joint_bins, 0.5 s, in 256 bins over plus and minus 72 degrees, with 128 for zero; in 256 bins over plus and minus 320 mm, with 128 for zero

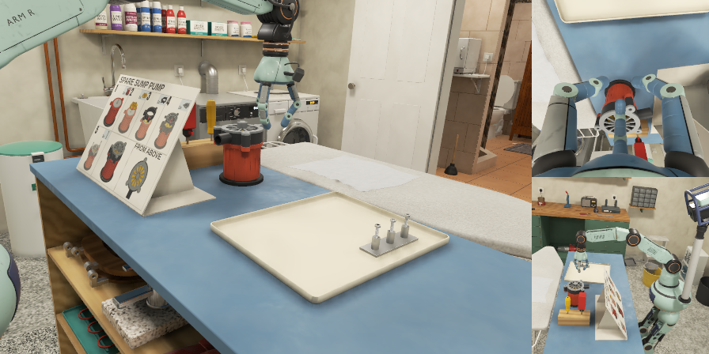R joints 2 50 46 0 79 -143, 663 -20 189, 1 0 -100, -78 63 0, 38, tips 0 -27 146, 24 14 147, -23 13 146. Torso joints 312. Base. Camera -4 -716 358, 65 69 -31, 74 -67 4

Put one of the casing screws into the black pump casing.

149 128 136 130 120 128 69 128 128 128 128 128 128 128 128 128 128 128 128 128
